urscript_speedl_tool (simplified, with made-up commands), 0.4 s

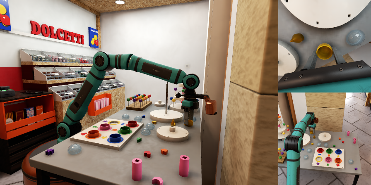R 282 292 872, 0 100 0, 65 0 76, 50. Camera 1101, 0 15 99, 100 -1 0

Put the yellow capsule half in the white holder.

speedl(in_tool([0.047, -0.039, -0.128, 0.00, 0.00, 0.00]), a=5)
rq_move(147)
